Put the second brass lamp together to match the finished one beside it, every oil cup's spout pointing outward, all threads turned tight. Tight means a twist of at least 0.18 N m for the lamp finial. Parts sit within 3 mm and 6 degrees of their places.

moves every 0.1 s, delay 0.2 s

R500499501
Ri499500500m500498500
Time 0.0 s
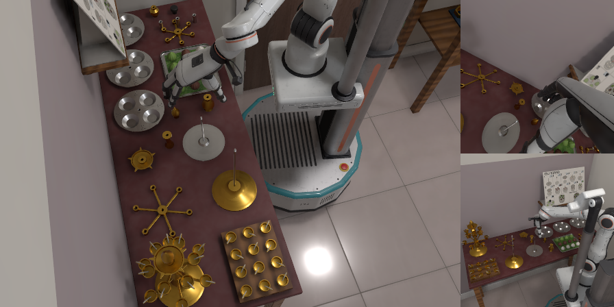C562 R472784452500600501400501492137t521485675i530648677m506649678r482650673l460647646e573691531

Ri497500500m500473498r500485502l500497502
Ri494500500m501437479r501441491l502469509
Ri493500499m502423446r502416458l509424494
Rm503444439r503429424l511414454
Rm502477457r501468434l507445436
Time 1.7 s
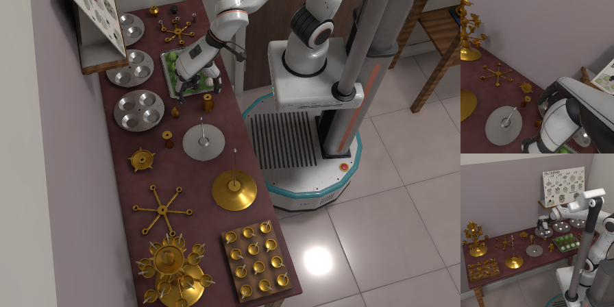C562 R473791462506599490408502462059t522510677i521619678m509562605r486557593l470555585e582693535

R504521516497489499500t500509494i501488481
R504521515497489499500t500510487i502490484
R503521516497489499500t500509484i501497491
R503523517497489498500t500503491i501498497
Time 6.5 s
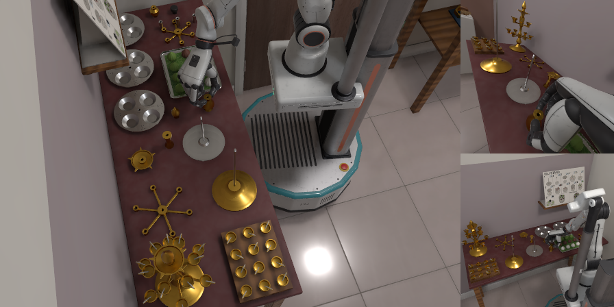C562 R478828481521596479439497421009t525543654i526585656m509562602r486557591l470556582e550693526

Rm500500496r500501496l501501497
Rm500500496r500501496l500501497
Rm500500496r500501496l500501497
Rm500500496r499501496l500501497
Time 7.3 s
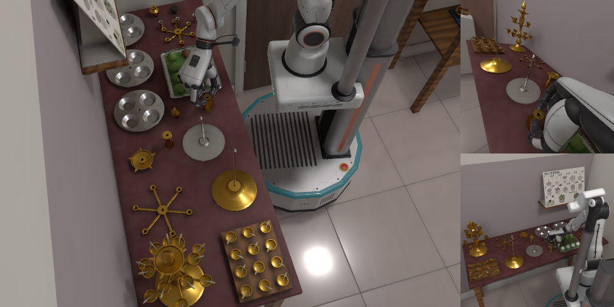C562 R478828481521596479439496421009t524544654i525585656m509563591r486559581l469559574e550693526

hold
R501496501
R501494501
R501491501
R500488500
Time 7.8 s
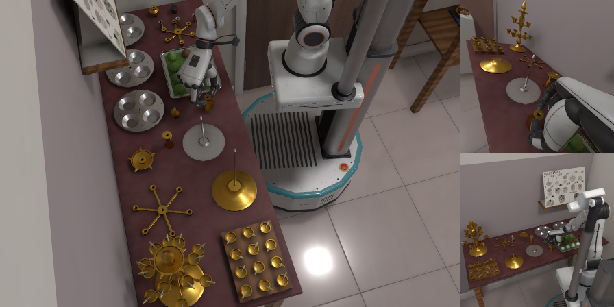C562 R478827481521596479438496421009t524544654i525585656m509564589r486560580l469560572e551692526

R501481498500499500500
R503476495
R507471488500497500500
R510467480500496500500
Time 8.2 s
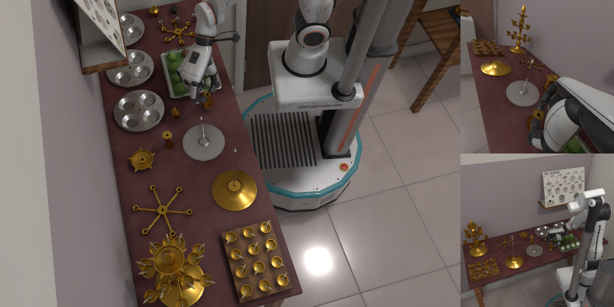C562 R478822481521596479439496421009t524544654i525585656m509564589r486560580l469560572e555692526

R513463471500495499500
R516460464499493499500
R517459460499493500500
R516460458499493500500
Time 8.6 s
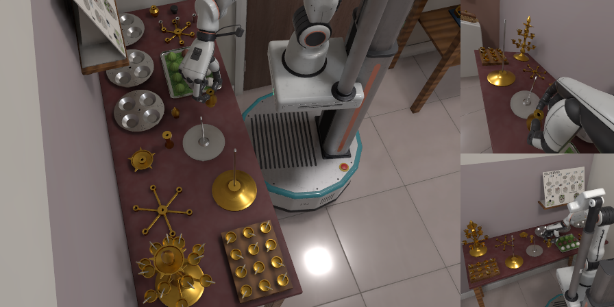C562 R482809473522596481443497418009t524544654i525585656m509564589r486560580l469560572e567691526

R516461457499493499500
R515462456499494499500
R514462455499494499500
R513463453499494499500
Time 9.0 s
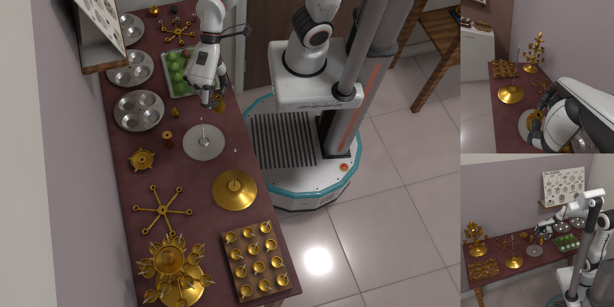C562 R489792454524596484452497412009t524544654i525585656m509564589r486560580l469560572e575691529

R512463452499494499500
R511463452498495499500
R510464453498495500500
R508464454498494500500
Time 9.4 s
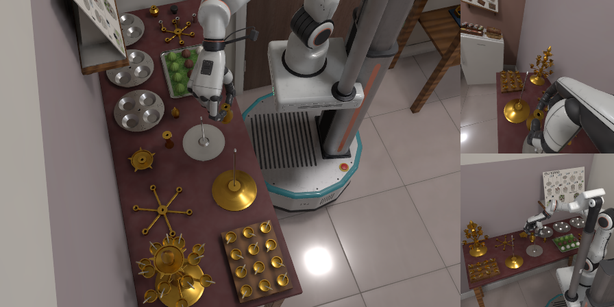C562 R496774432526596487461498408009t524544654i525585656m509564589r486560580l469560572e570691528

R507464455498494500500
R507466458498495500500
R506470463498495499500
R505476469499495499500
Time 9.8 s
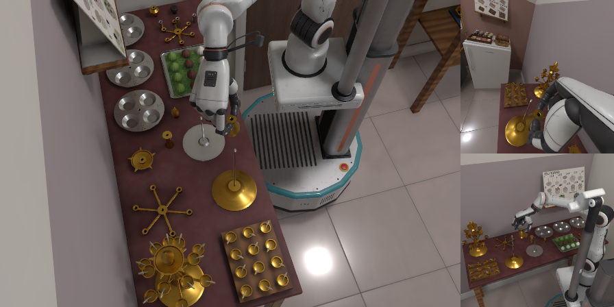C562 R500759411527596489470498405009t524544654i525585656m509564589r486560580l469560572e563691521

R503488478499496500500
R503497486
R501501493
hold
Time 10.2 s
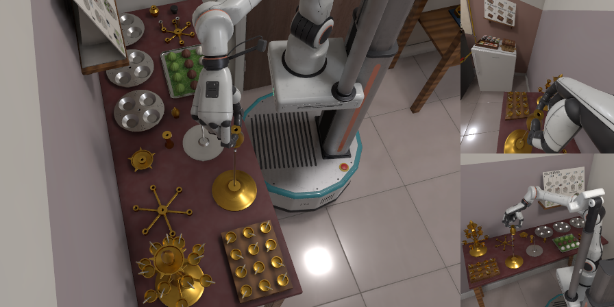C562 R502751400528596491476498403009t524544654i525585656m509564589r486560580l469560572e558692515

hold
R501498502499500500500
R501499502
R499500503
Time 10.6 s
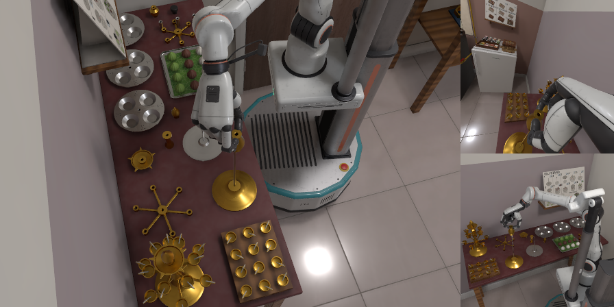C562 R502752398528596490476497403009t524544654i525585656m509564589r486560580l469560572e557692515

R498502503
R498503503
R499504503
R500503502
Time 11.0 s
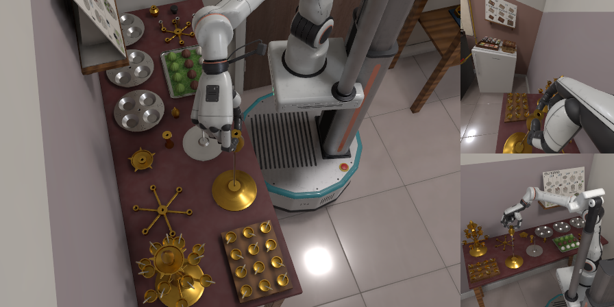C562 R502753398528596490476497403009t524544654i525585656m509564589r486560580l469560572e557692515

R501503501
R501503501
R500503501
R500503501
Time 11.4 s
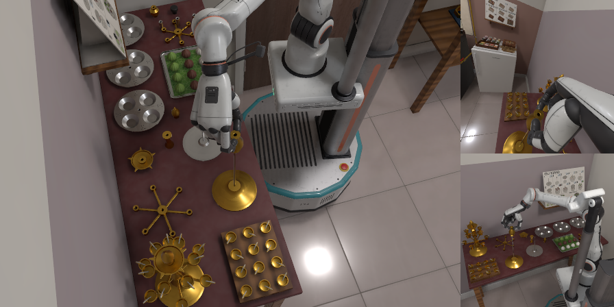C562 R502755399528596490476497403009t524544654i525585656m509564589r486560580l469560572e557692515

R501504501
R501504501
R500503501
R500502502
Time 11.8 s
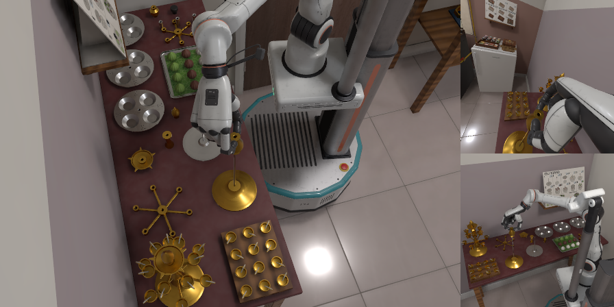C562 R502758398528596490476497403009t524544654i525585656m509564589r486560580l469560572e557692515

hold
hold
hold
R501509500
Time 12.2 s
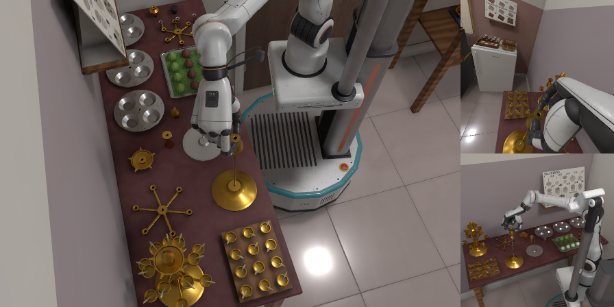C562 R502759399528596490476497403009t524544654i525585656m509564589r486560580l469560572e557692515

R502521500
R501531500
R500537501
R500545501t501509496i502492497r499501499
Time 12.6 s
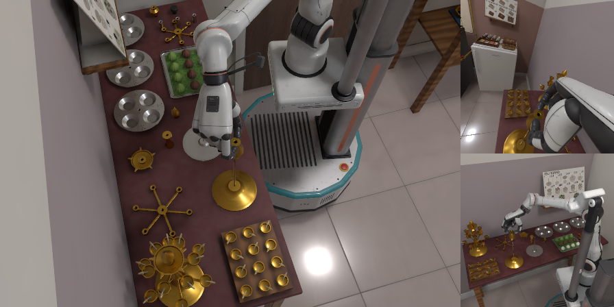C562 R502765398528596490476497403009t524544654i525585656m509564589r486560580l469560572e557693514

R500552501
R500557501
R500557501
R500551501
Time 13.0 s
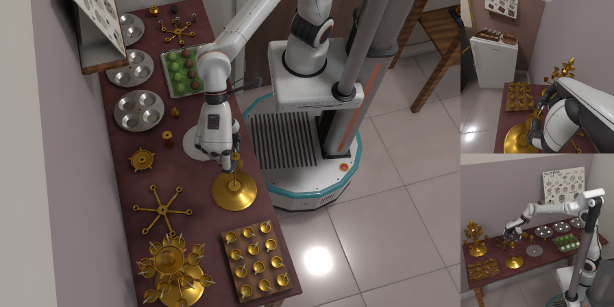C562 R502787398528596491476497403009t524545654i526585657m509564589r485561579l469560572e554693511

R500546501
R500537501
R501529501
R501520501
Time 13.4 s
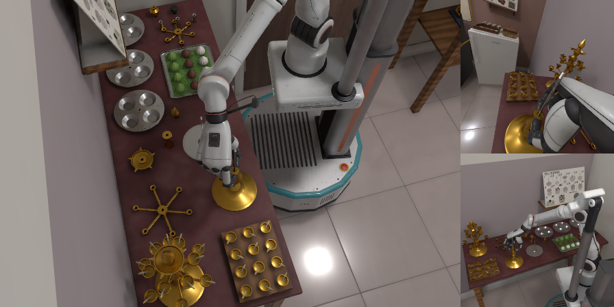C562 R502809398528595491476497403009t524545654i526585657m509564589r485561579l469560572e547696504

R500514501
R500506501
hold
hold
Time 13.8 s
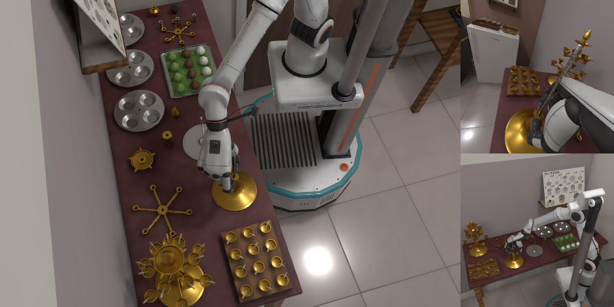C562 R502818398528596490476497403009t524545654i526585657m509564589r485561579l469560572e544698500

Rt501506498i501494497
Rt500502499i500498499
Rt500499500i500501500
Rt500499500i500501500
Rt500498500i500502500
Rt500498500i500502500
Rt500495500i499507500m500499502r500499502l500499502
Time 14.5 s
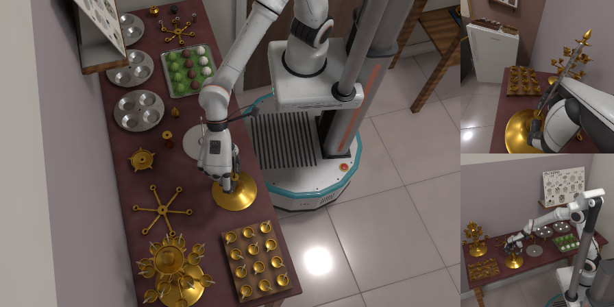C562 R502818398528596490476497403012t524543654i526587657m509564589r485561579l469560572e544698500

Rt499489500i498512499m500499508r501496504l500500504
Rt499489500m500497511r500497509l500498505
Rt500495500m500498511r500499506l501497508
Rt500501500m500500508r500500504l501498505
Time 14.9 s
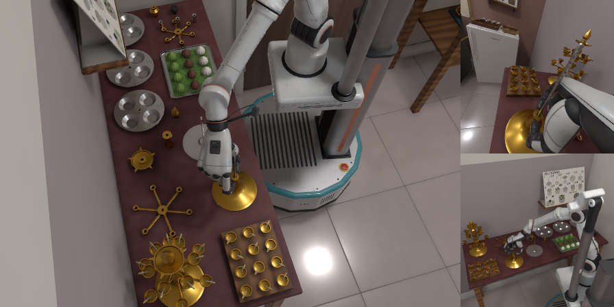C562 R502818398528596490476497403020t524537654i525594657m509563592r486559581l468559574e544698500

Rr500500503
Rr500500503l501500502
Rm500500501r500500503
R500499501r500500503l500500502
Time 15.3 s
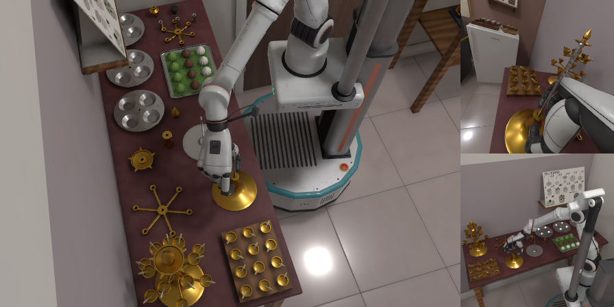C562 R502818398528596490476497403027t524533654i524600656m509562604r486557588l469557581e544698500

R497498502r500500503l500499502
R493497503
R487497503l501499501
R480497502500499500500r500500501
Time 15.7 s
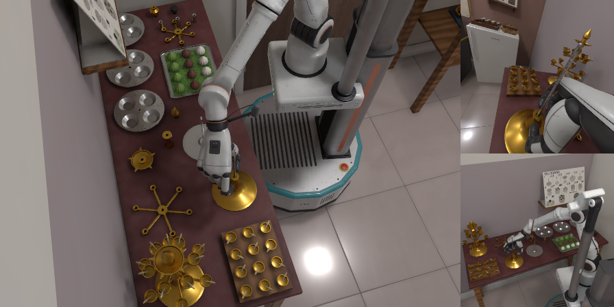C562 R501818399527596490476497403027t524533654i524600656m509562605r486557593l469556584e543698500

R470499499500498500500
R462502495500497499500
R455507489499497499500
R451511485499496500500
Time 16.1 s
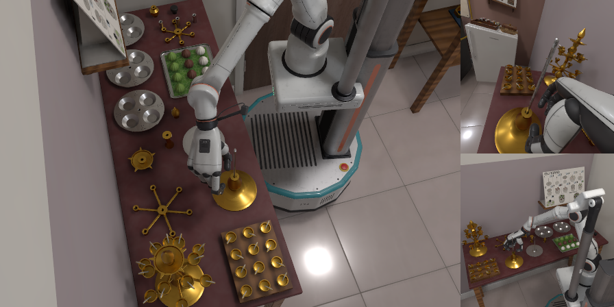C562 R492817399528596491477497403027t524533654i524600656m509562605r486557594l470556584e539701498

R449513482499496500500
R449514480499496500500
R451515481499496500500
R455515482499496501500
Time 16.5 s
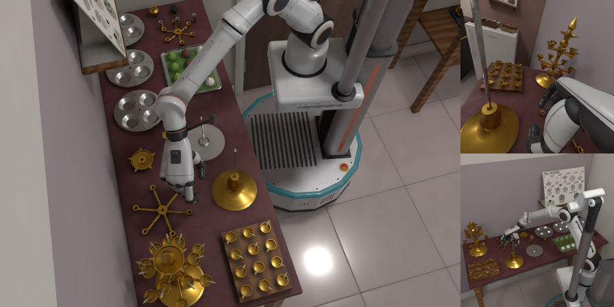C562 R469822391530595493485497401027t524533654i524600656m509562605r486557594l470556584e518718486

R461513484499497501500
R468512485499498501500
R476511489498499501500
R485509493498499501500
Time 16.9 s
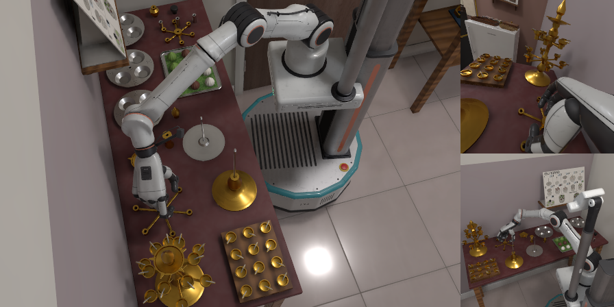C562 R452828384531595495491498400027t524533654i524600656m509562605r486557594l470556584e507734480

R493505497
R498501499
hold
R501498501
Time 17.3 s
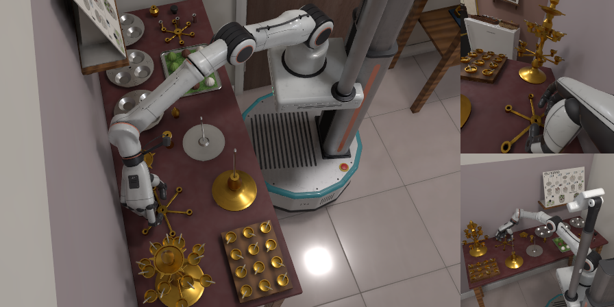C562 R444833380531595495493497400027t523533654i524600656m509562605r486557594l470556584e501748477

R501499501
R501503501
R501507501
R501510501
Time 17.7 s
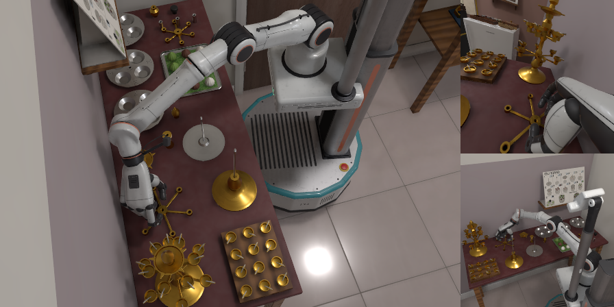C562 R444833380531595494493496400027t523533654i524600656m509562605r486557594l470556584e501747477

R501510501
R501506501
hold
R501499501
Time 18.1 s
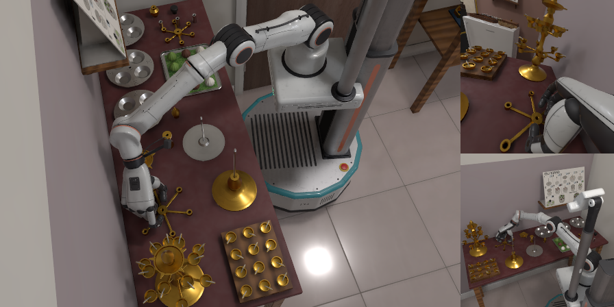C562 R444837380531595494493497400027t523533654i524600656m509562605r486557594l470556584e501749476

hold
hold
R501501501
R501503501
R501504501
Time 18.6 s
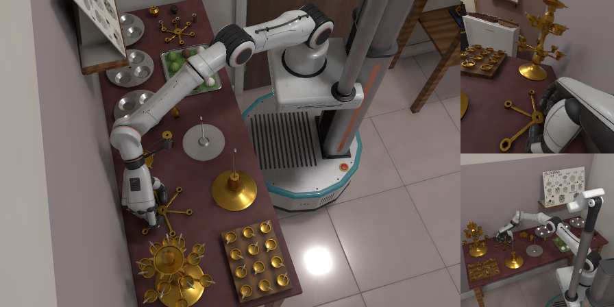C562 R444838380531595494493496400027t523533654i524600656m509562605r486557594l470556584e501749476

R500504500
R500505501
R501505501
R501499501t500499501
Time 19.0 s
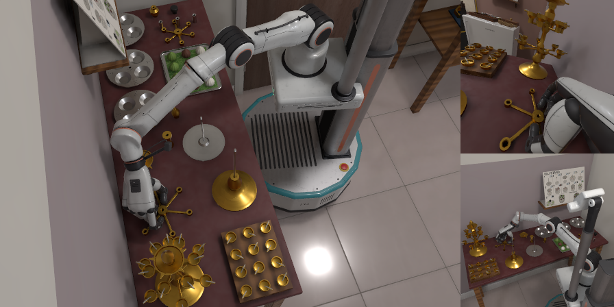C562 R444841380531595494493496400027t523533654i524600656m509562605r486557594l470556584e501750476

Ri499501500
hold
R501499501
hold
Rt499499501
hold
R501500501
R501501501t500501501
R501502501t501506500i501495500
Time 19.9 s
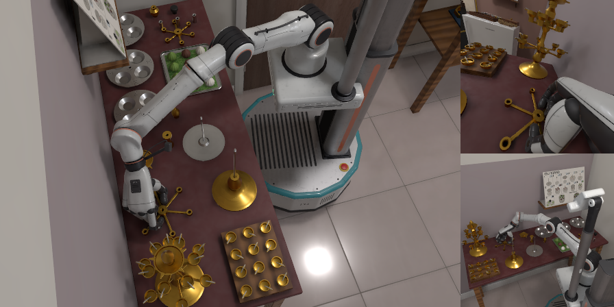C562 R444841380531595494493497400027t523533654i523600656m509562605r486557594l470556584e501751476

Rt500501500
Rt500501500
Ri500495500
hold
Ri501495500
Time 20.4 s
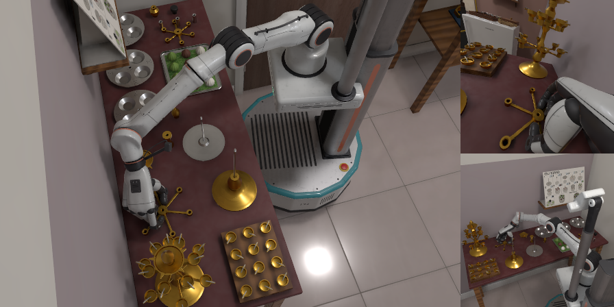C562 R444841380531595495493497400023t524535654i524595656m509562605r486557594l470556584e500751476

Ri501495500
Ri501495500
Rt500505500i500498499r500500499
Rt501510498i501493496m500500496r500500496l500500497
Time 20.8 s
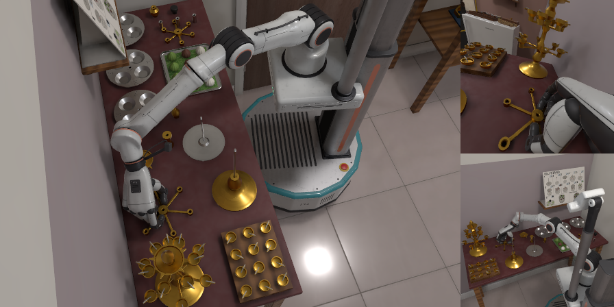C562 R444841380531595495492497400021t524535654i525591657m509562605r486557594l470556584e500751476

Rt501515496i502489494m500500495l501500496
Rt501514496i502488494r500500496l501501496
Rt501515496i502487495m500500496r500500496l501501496
Rt501515496m500500496r500500496
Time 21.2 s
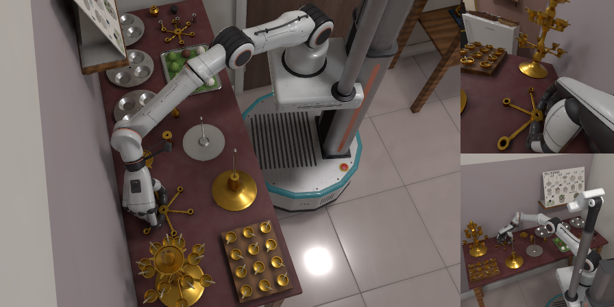C562 R444841380531595495493497400016t524538653i525589655m509562601r486557590l470556581e500751476

Rt501516496i502486495m500500496r500501496l501501497
Rt502516495m500500496r500501496l500501497
Ri503486494m500500496r500501496l500501497
R501501500t502517494i503485493m500500496r500501496l500501497
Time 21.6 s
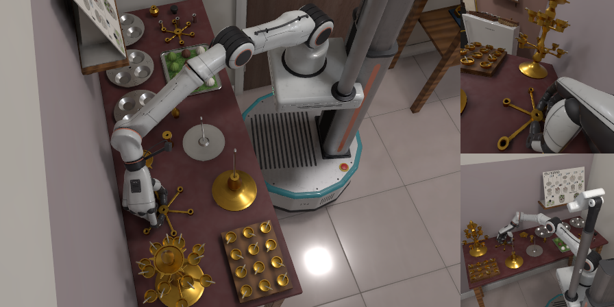C562 R444841380530595494493496400015t524539654i525588656m509562595r486558585l470557577e501751476

R501499501m500501496l500501497
R502495501r499502498
R502491500
R502484501m500501499r499502499l500501499
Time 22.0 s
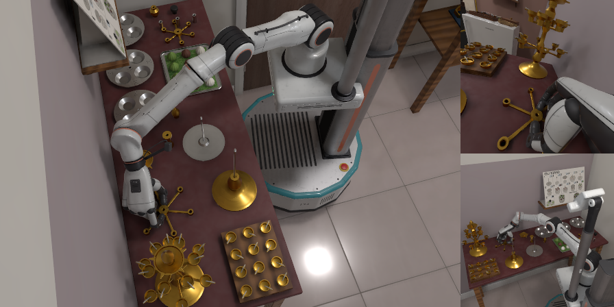C562 R444841380530595495493497400014t524541654i525588657m509563591r486558581l469559573e501751476

R503478502
R509471503500501500500
R516466505
R524461507500502500500
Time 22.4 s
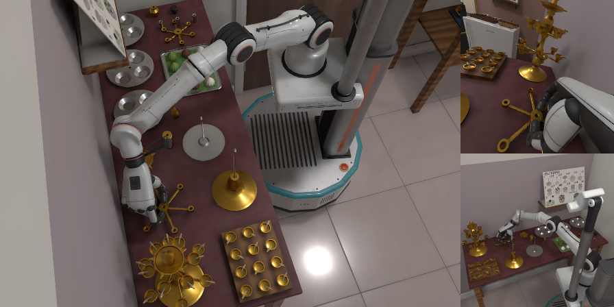C562 R445834380531595494492496400013t525542654i525587657m509564590r486560580l469560572e502747477

R530458509
R534455510501502499500
R535453511501503499500
R535453512501503499500
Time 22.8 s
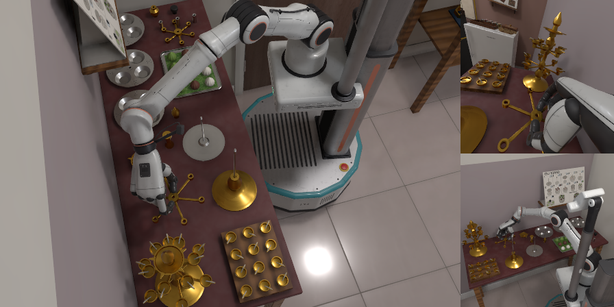C562 R455818383530595493489496401013t525542654i525588657m509564589r486560580l469560572e510729481

R536452512501502499500
R536452512501502499500
R535453512502502499500
R535453512502502498500
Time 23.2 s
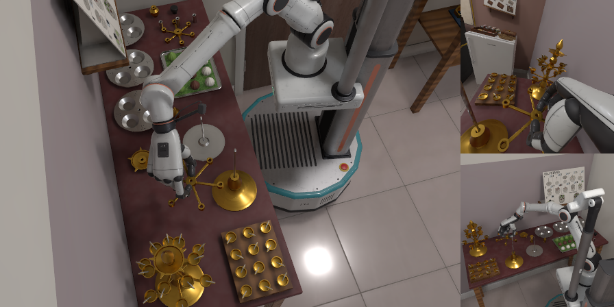C562 R470798388530595491484496401013t525542654i525588657m509564589r486560580l469560572e525711490

R536454512501502498500
R537455512501502499500
R535457511501502499500
R533463510501502498500
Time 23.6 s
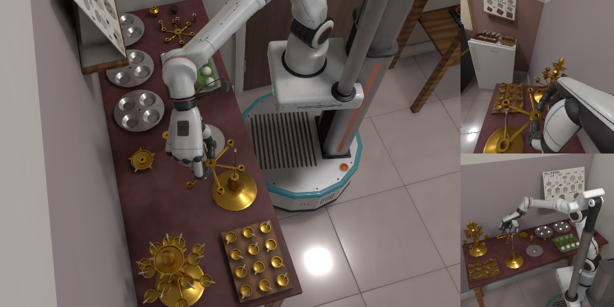C562 R486779393531595491479497402013t525542654i525588657m509564589r486560580l469560572e540700501

R529471509501502498500
R523483507
R516495505501500499500
R509501504
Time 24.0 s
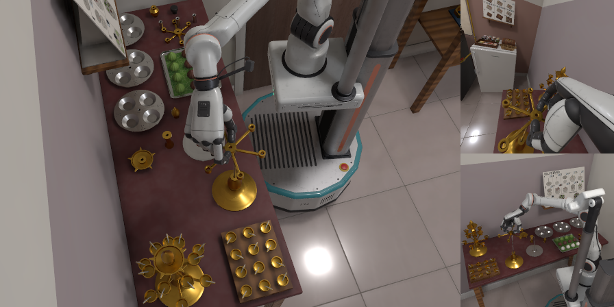C562 R500765397532594490476498403013t525542654i525588657m509564589r486560580l469560572e554693512

R503501502500500499500
hold
hold
hold
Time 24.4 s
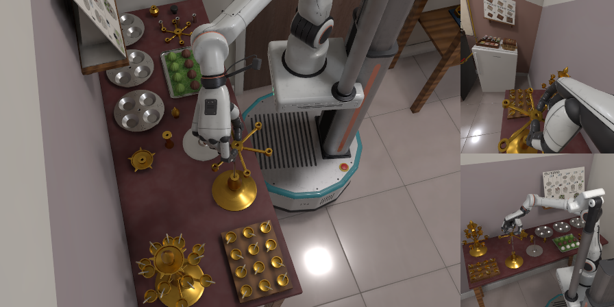C562 R502766398532594490475499403013t525542654i525588657m509564589r486560580l469560572e555693513

R500499502
R498500502500501501500
R497501502500502502500
R498502502500502502500
R499503501
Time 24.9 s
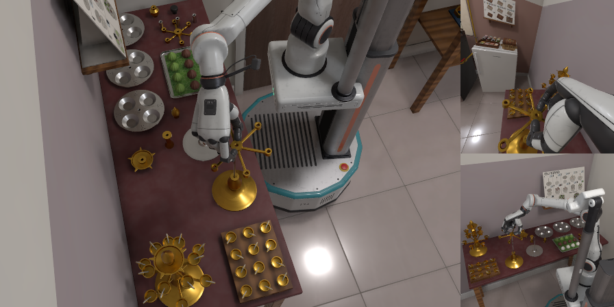C562 R502766398532594490475499403013t525542654i525588657m509564589r486560580l469560572e555693513

R500503501
R500503501
R501502501
R501502501
